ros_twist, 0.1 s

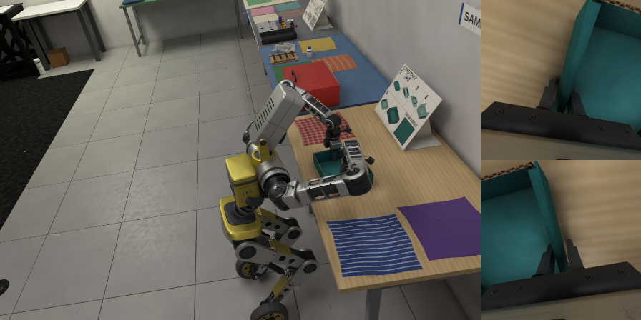R 396 -105 825, 1 0 -100, -10 -100 0, 22. L 418 125 817, 0 0 -100, -10 -100 0, 22. Base. Camera -216 -1299 2006, 9 80 -59, 96 -22 -15

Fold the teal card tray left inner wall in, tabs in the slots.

right_twist: {linear: {x: -0.006, y: -0.008, z: 0.028}, angular: {x: 0.00, y: 0.00, z: 0.00}}
right_gripper: {position: 0.026}
left_twist: {linear: {x: -0.003, y: -0.009, z: 0.031}, angular: {x: 0.00, y: 0.00, z: 0.00}}
left_gripper: {position: 0.027}
cmd_vel: {linear: {x: 0.000, y: 0.000}, angular: {z: 0.00}}
